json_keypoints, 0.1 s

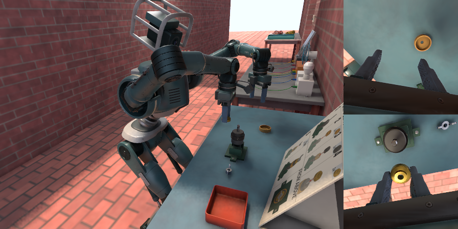R 363 -48 159, 0 0 -100, 11 -99 0, 36. L 420 252 152, 1 -1 -100, 79 -61 1, 70. Base. Camera 619 -831 544, -50 76 -41, 85 53 -5
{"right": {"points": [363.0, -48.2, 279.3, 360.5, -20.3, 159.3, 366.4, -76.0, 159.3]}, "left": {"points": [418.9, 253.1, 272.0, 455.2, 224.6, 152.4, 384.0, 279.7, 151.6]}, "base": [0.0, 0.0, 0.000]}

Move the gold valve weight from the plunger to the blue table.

{"right": {"points": [329.6, -52.1, 245.3, 328.1, -41.8, 125.4, 330.3, -62.5, 125.3]}, "left": {"points": [419.2, 253.2, 271.6, 455.4, 224.7, 152.0, 384.2, 279.7, 151.2]}}
